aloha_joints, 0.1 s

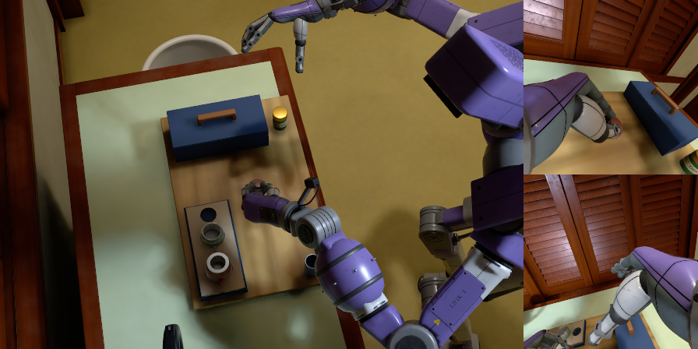R joints 89 48 -23 121 -121 74 -105, 560 -129 1129, 31 70 -64, 95 -20 23, 96, tips 15 -12 123, 21 106 124, 4 106 125, -13 107 122. L joints 77 47 -49 114 44 -48 88, 581 57 912, 15 -77 -62, -98 -19 0, 3, tips 15 -34 124, 16 -59 125, 7 -44 67, -10 -41 59. Torso joints 345. Base. Camera 482 869 2438, 5 -48 -87, -100 -8 -2
[1.344, 0.817, -0.860, 1.984, 0.768, -0.831, 1.530, 0.03, 0.015, -0.034, 0.124, 0.016, -0.059, 0.125, 0.007, -0.044, 0.067, -0.010, -0.041, 0.059, 1.561, 0.836, -0.406, 2.120, -2.104, 1.289, -1.827, 1.00, 0.015, -0.012, 0.123, 0.021, 0.106, 0.124, 0.004, 0.106, 0.125, -0.013, 0.107, 0.122, 0.345, 0.000, 0.000, 0.000]

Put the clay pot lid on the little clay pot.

[1.302, 0.890, -0.790, 1.949, 0.742, -0.818, 1.578, 0.00, 0.015, -0.039, 0.123, 0.016, -0.055, 0.124, 0.007, -0.044, 0.067, -0.010, -0.041, 0.059, 1.561, 0.836, -0.406, 2.119, -2.104, 1.290, -1.827, 1.00, 0.015, -0.012, 0.123, 0.021, 0.106, 0.124, 0.004, 0.106, 0.125, -0.013, 0.107, 0.122, 0.345, 0.000, 0.000, 0.000]
